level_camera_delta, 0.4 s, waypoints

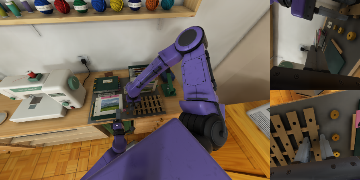R -11 633 318, 0 100 0, -99 0 -13, 27. L -113 586 248, -13 0 99, 8 100 1, 4. Base. Head -31 54. Camera 1424, 0 81 59, 100 0 0

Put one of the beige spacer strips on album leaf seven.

R501507500500500500500 L500500500500500500496 B500500500
